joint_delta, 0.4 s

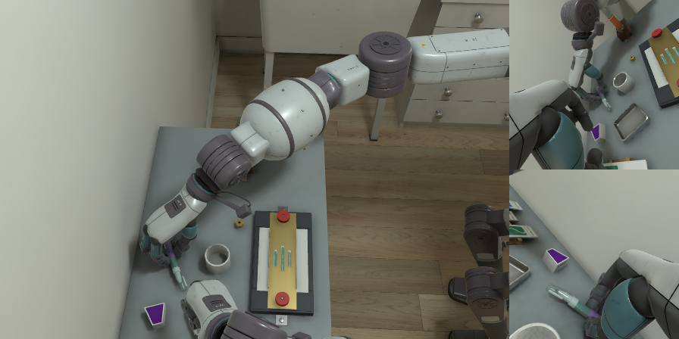R joints 123 -11 -86 44 71 -46 22, 942 374 24, 11 14 -98, 77 62 17, 9, tips 20 40 153, 30 70 154, 5 68 154. L joints 109 69 -51 79 100 -74 -56, 816 556 134, 26 13 -96, -54 84 -3, 17, tips 25 -32 134, 25 -84 135, 9 -55 93. Torso joints 282. Base. Camera 661 850 1054, 12 -57 -81, -98 -20 0

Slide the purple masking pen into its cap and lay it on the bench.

R499501499501499501501502t500499500i500501500m500501500 L500500500500500500500501t500500500i500500500m500500500 B500500500
